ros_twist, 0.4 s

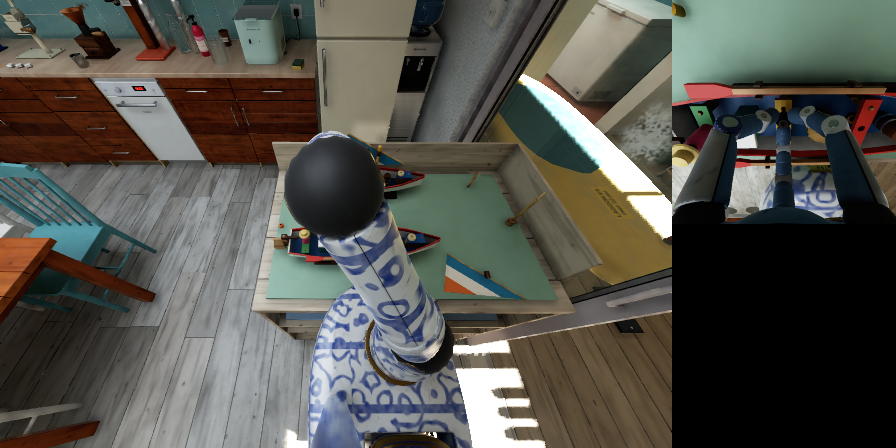R 411 130 970, 0 -1 -100, -50 -86 0, 12, tips 0 -15 146, 12 6 146, -13 7 146. Base. Head 0 57. Camera 10 151 1594, 55 0 -84, 0 -100 0

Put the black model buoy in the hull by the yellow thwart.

twist: {linear: {x: 0.001, y: 0.001, z: -0.022}, angular: {x: 0.00, y: 0.00, z: 0.00}}
gripper: {position: 0.000}
thumb: {thumb_x: 0.000, thumb_y: 0.000, thumb_z: 0.000}
index: {index_x: 0.000, index_y: 0.000, index_z: 0.000}
middle: {middle_x: 0.000, middle_y: 0.000, middle_z: 0.000}
cmd_vel: {linear: {x: 0.000, y: 0.000}, angular: {z: 0.000}}
head: {pan: 0.00, tilt: 0.00}
